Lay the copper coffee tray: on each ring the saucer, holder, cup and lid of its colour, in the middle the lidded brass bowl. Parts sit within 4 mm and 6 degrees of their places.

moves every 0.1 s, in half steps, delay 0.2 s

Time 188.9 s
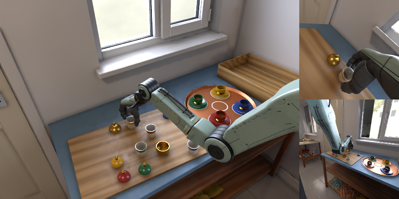C537 R471682449500600500433500574061t520517649i531596650m508597650r487549579e556643372

Rt500505500i500495500m500495500
Rt500509500i500492500m500492500
Rt500511500i500490500m500490500
Rt500511500m500490500
Rt500498500i500494500m499500500
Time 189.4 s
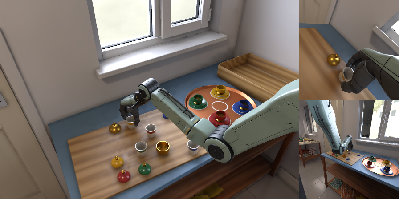C537 R471682449500600501433500574052t520521649i531591650m508591650r487548580e556643372

Rt500501499i500498499m500499499r500500499
Rt500507499i499497499m500498499r500500497
R500498500t501509498m500497499r500500496
R500482500t501509499i499497500m500496500r500500496
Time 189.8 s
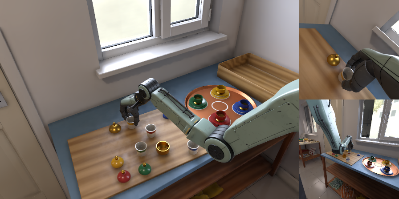C537 R471682449500600501433500574044t519523649i531585650m508587650r487548580e556643372

R503460501i500496499m500496499r500500496
R513440507500502500500i500495499r500500497
R530432516r500500497
R558446531500506500500r500501497
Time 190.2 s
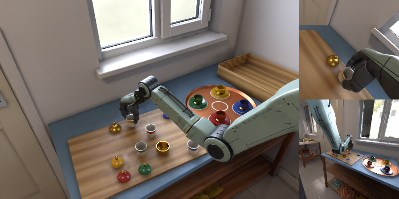C537 R472678449500600501433499574042t520525649i531586650m508587650r487548575e556643372

R584468543497510499500
R596486548497512499500r500501497
R599496551500512500500
R599502549500512500500
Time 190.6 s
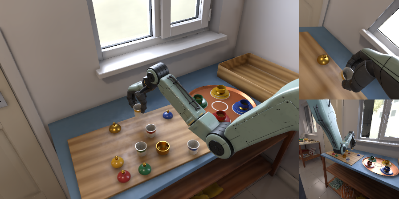C537 R484666455500600500436500577042t520525649i531586650m508586650r487549571e559643375

R597502550499514498500r500502498
R597500550499516498500
R599502549501516497500
R599502549502516499500
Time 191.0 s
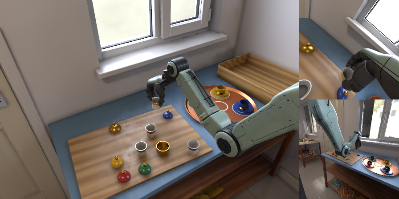C537 R508666468499600500445500584042t520525649i531586650m508586650r487551568e570645378

R599502549500516500500
R597502550499518498500
R597500550501518497500
R597500550502516499500
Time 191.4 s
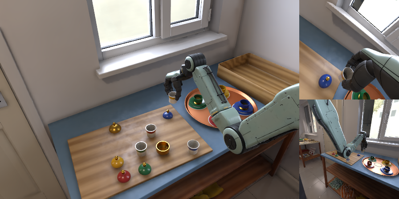C537 R528666478499600500455500589042t520525649i531586650m508586650r487552567e575645380

R599500549500516500500
R599500549499516498500
R597502550501516497500
R597502550502516499500
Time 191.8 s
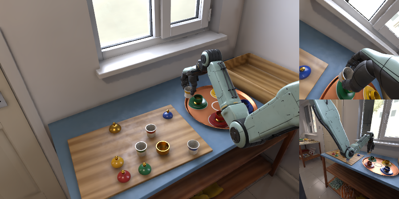C537 R550667489499600500467500594042t520525649i531586650m508586650r487552567e582644385

R597500550502516499500
R599500549502514499500
R596502548502512499500
R592504545500512500500
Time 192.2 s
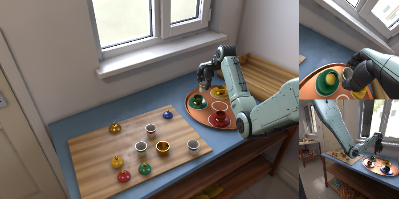C537 R574667502500600500480500598042t520525649i531586650m508586650r487552567e591639393

R584506543501510497500
R566512534501508497500
R545516522
R521510510502502499500
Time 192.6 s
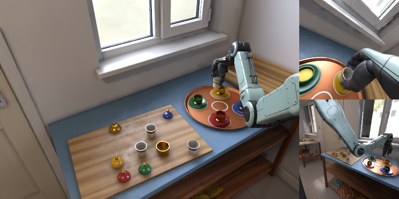C537 R594669512500600500488500599042t520525649i531586650m508586650r487552567e597634400

R505502502
hold
hold
hold
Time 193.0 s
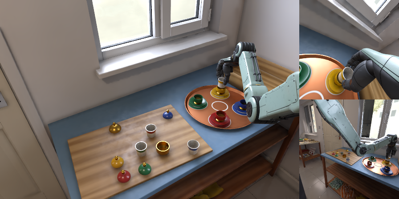C537 R599671514500600500489500599042t520525649i531586650m508586650r487552567e599634401

hold
R499516503
R499534503
R500534500
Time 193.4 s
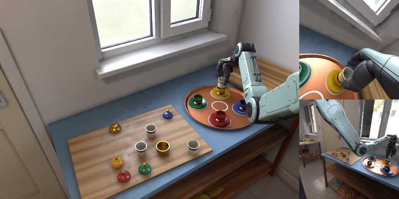C537 R599671514500600500489500599042t520525649i531586650m508586650r487552567e598634401

R500522500
R500510500
hold
hold
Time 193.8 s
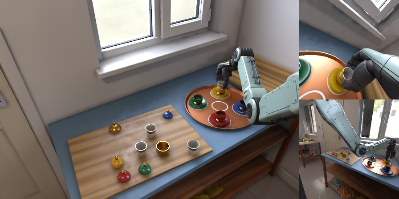C537 R598677514500600500489500599042t520525649i531586650m508586650r487552567e598634400

Rt501506499i499497500
R500502500t500502500i500499500m500499500
Rt500499500i500501500m500501500
hold
R499496498t500499500i500501500m500501500
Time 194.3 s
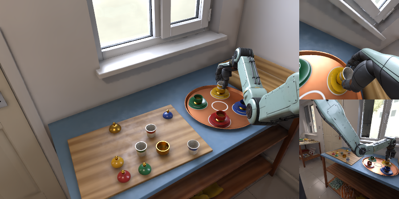C537 R598678514500600500489500599043t520524649i531586650m508586650r487552567e598634400

R499492498i500501500m500501500
R499478498t500497500i500503500m500503500
R496464493500498500500t500494500i500507500m500507500r500499504
R482462469500492500500t500492500i500510500m500509500r500499506
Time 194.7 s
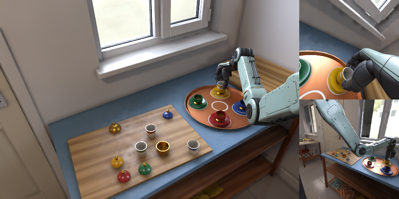C537 R598677514500600500489500599046t520523649i531587650m508588650r487552567e598635400

R467470438500486500500t500493500i500509500m500508500r500499506
R456484417500478500500m500505500r500499506
R449494407498472501500r500499506
R447502404498470501500r500498505
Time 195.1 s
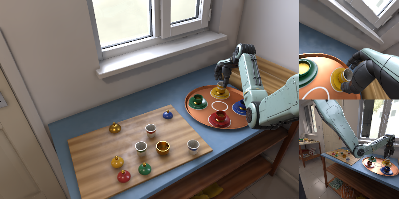C537 R593669505500600501482499598065t519514649i531598650m508598650r487550574e597640392

R447504404498468501500r500499503
R446506402496464502500
R446506402496462502500
R447506404497462499500
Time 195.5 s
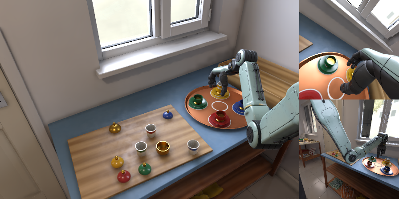C537 R582669483500600501459499591067t519513649i531599650m508599650r487548579e594648377

R450506404497462499500
R450506404496462502500
R448506405496462502500
R447506404498460501500
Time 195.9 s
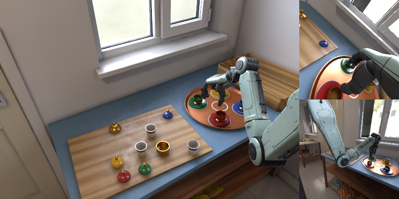C537 R571670462501600501435500576067t519513649i531599650m508599650r487549580e593653364

R447506404498462501500
R447506404498462501500
R447506404498464501500
R447506404496466502500
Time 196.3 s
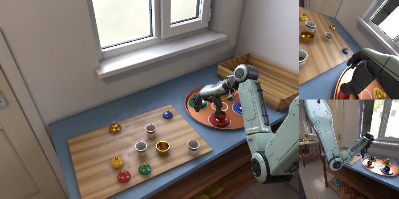C537 R559671441500600501416500554067t519513649i531599650m508599650r487549580e591655351

R446506402496468502500
R451508406498472501500
R454512413498476501500
R464516433498482501500
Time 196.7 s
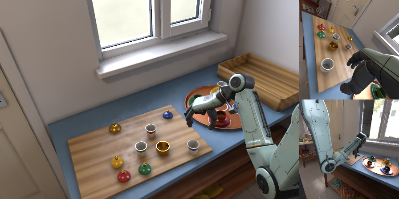C537 R547672419500600501405500532067t519513649i531599650m508599650r487549580e592656339

R475518454498488501500
R488512477
hold
R500502500
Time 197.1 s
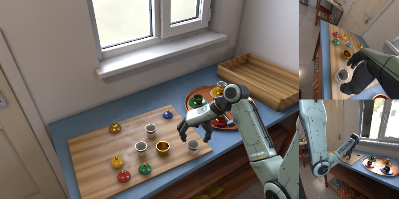C537 R541675407500600501402500521067t519513649i531599650m508599650r487549580e594656332

hold
hold
hold
R500516500t500503500i499497500m500497500
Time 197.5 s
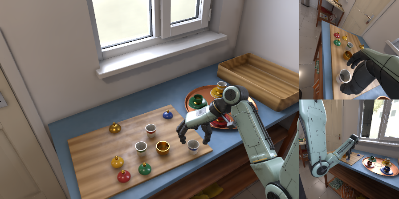C537 R541676406500600500402500520067t519513649i531599650m508599650r487549580e594656331

R498532501t500504500i499498500m500498500r500500499
R499532498t500501500i500499500m500499500r500500501
R500522500t500501500i500499500m500499500r500500501
hold
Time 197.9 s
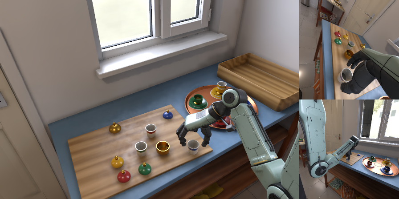C537 R540681406500600500402500520063t520516649i530598650m508597650r487549579e595656329

R500502500
Rr500500499
hold
Rt500501500i500498500m500498500
Rt500505500i500495500m500495500
Rt500508500i500492500m500492500
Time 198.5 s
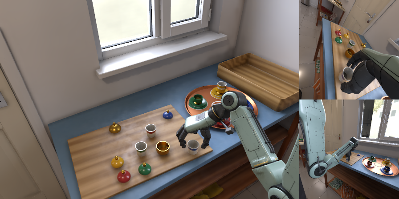C537 R540682406500600500402500520061t520516649i531596650m508596650r487549579e595656328

Rt500510500i500490500m500490500
Rt500511500i500489500m500489500
Rt500499500i500494500m500499500
Rt500502499i500499499m500499499
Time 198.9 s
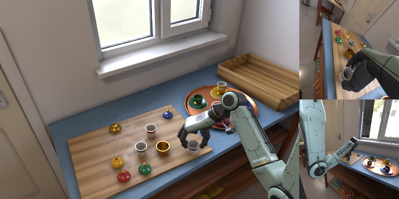C537 R540682406500600500402500520044t520524649i531587650m508587650r487549579e595656328

Rt500507498i500499499m500498498r500500498
R500498500t501510498m500497499r500500496
R501482502i499496499m500496499
R504464504r500500497
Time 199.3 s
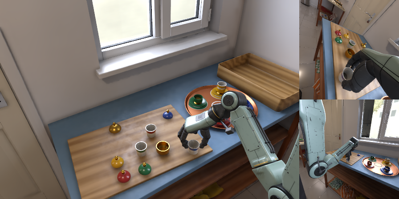C537 R540682406500600500402500520043t519524648i531586650m508587650r487549578e595656328

R523456520500506500500m500495499r500500497
R545454540500514500500r500500497
R562464556498520501500r500501497
R574478568499526498500m500496499r500501497
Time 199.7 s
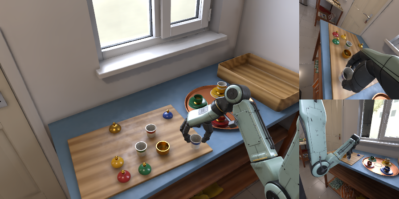C537 R546673411500600500403499525042t520525648i531586650m508586650r487549573e593656334

R581490571499530498500
R581494571499534498500r500501497
R581496571501536497500
R579498572501536497500
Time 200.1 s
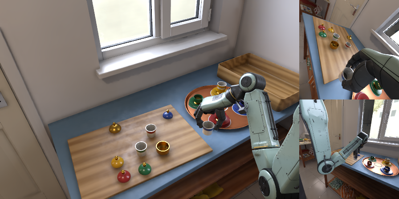C537 R560670424499600499410499543042t520525648i531586650m508586650r487550570e592656341

R578498570501538497500r500501499
R577498569502538499500
R578498570502538499500
R578498570501538497500
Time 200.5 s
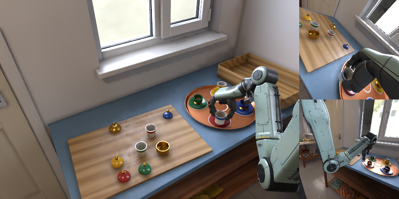C537 R580669442499600500428500569042t520525648i531586650m508586650r487551568e595655351

R578496570501538497500
R579496572501536497500
R582498573502534499500
R581498571502534499500
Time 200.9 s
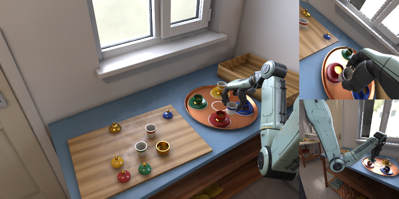C537 R595668455499600499447500585042t520525648i531586650m508586650r487551568e597654358

R577500569501530497500
R571504565501524497500
R555510551502518499500
R538514535504512498500
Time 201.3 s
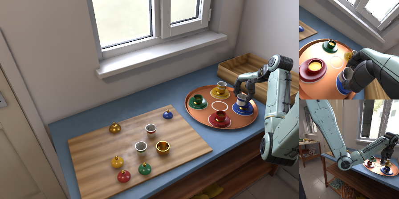C537 R614668472499600499470501595042t520525648i531586650m508586650r487551568e604649372

R520510517503506496500
hold
hold
hold
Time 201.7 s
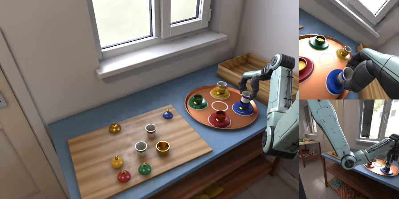C537 R620670477500600500475500597042t520525648i531586650m508586650r487551568e606648375

hold
hold
R500518500
R498536501
R498534501
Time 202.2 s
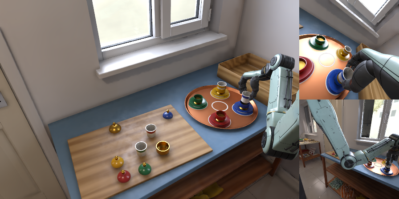C537 R619670477500600500475500597042t520525648i531586650m508586650r487551568e606648374

R500522500
R500510500
hold
R500500500
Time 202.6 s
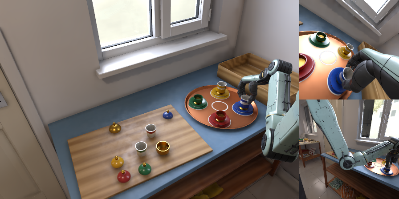C537 R619677477500600500475500597042t520525648i531586650m508586650r487551568e605649372

hold
Rt500505500i500497500m500497500
Rt500502500i500499500m500499500
R500502500t500500499i500501500m500501500
Rt500500499
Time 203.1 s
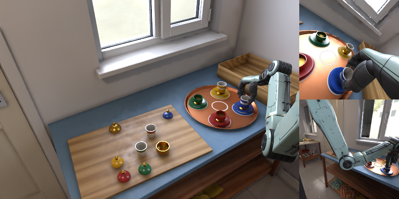C537 R619677477500600500475500597043t520524649i531586650m508586650r487551568e605649372

Rt500499500i500501500m500501500
R500496500i500501500m500501500
R499492498t500497501i500503500m500503500
R499480498t500494500i500507500m500507500r500499503
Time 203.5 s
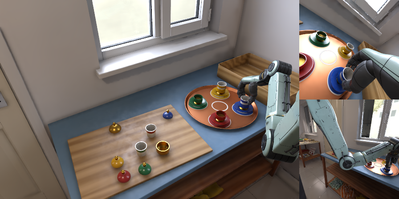C537 R619678477500600500475500597046t519523648i531587650m508588650r487551568e605649372

R494466496t500491500i500510500m500510500r500498507
R470462486500498500500i500509500m500508500r500497508
R444468472498494501500r500499507
R421480459498492501500r500500505
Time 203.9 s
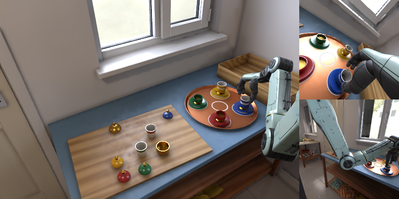C537 R617671476500600501475499597064t519514649i531597650m508598650r487549574e604649373

R411492453500490500500r500500503
R408500450500490500500
R408502450498488501500
R407504453498488501500
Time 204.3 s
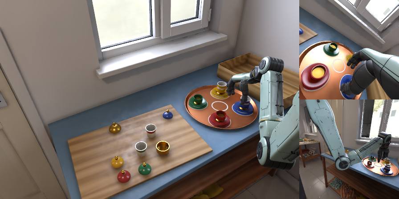C537 R600669467501600501469500595067t519513649i531599650m508599650r487549579e599652367

R407504453499486503500
R406504451499486503500
R409504452498486501500
R409504452498486501500
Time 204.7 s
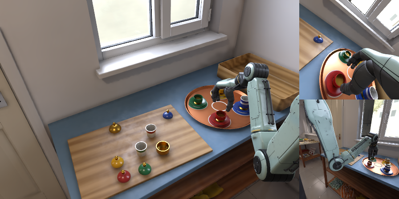C537 R580669456500600500460500592068t519513649i531599650m508599650r487548579e594654357

R409504452501484502500
R407502453501484502500
R406504451499486503500
R408504450499486503500
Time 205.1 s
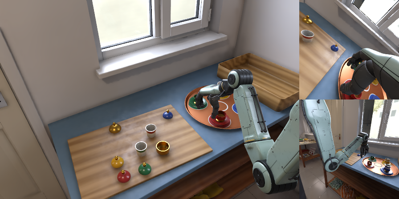C537 R556670444501600501449500586068t519513649i531599650m508599650r487548579e590656347

R408504450498484501500
R407502453498484501500
R407502453499486503500
R407504453499486503500
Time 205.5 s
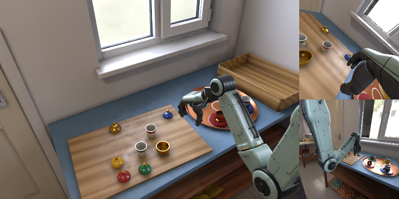C537 R536671433501600500439501579068t519513649i531599650m508599650r487548579e589656344

R409504452499486503500
R407504453501486502500
R407504453500486500500
R407504453498488501500
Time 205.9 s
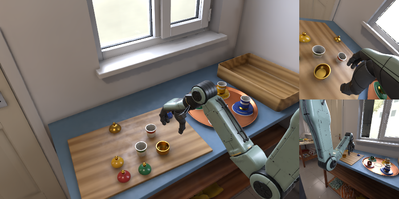C537 R517672423500600500432500574068t519513649i531599650m508599650r487548579e587656344

R409504452499490503500
R412506455499490503500
R421508459499490503500
R440512470
